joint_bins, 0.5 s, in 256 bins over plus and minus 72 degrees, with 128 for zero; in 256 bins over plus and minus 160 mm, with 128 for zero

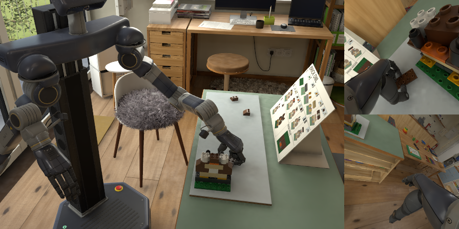R joints 99 47 -62 135 60 -100 11, 335 -329 895, 0 0 -100, 100 1 0, 96, tips 15 -12 123, 21 106 124, 4 106 125, -13 107 122, -28 104 102. L joints 37 46 -61 84 16 -78 43, 597 223 769, 1 0 -100, -96 -27 -1, 15, tips 17 -25 107, 18 -67 108, 7 -43 68, -10 -41 60, -21 -40 54. Torso joints 473. Base. Camera 1083 -692 1601, -56 65 -51, 76 65 0

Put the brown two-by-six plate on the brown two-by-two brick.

128 128 128 128 128 128 128 255 128 128 128 128 128 128 128 128 128 128 128 128 128 128 128 128 131 128 129 131 125 129 1 128 128 128 128 128 128 128 127 125 127 127 125 127 126 125 128 128 128 128
